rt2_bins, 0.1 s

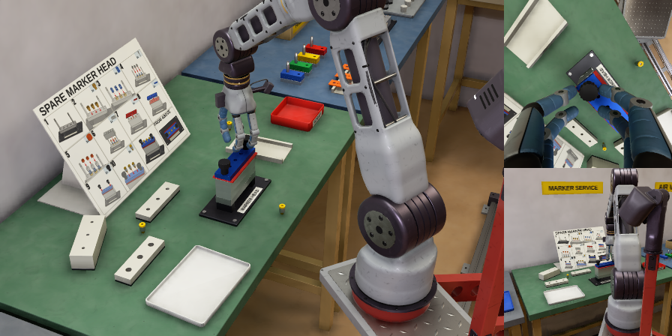R 427 -479 141, -1 1 -100, -5 100 1, 31, tips 18 -23 146, 18 23 147, -18 23 146, -18 -23 146. Base. Camera 1003 909 1078, -33 -76 -56, -91 41 0

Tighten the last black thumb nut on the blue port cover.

0 128 128 128 128 128 126 208 128 130 128 128 126 128 128 126 128 128 130 128 128 128 128
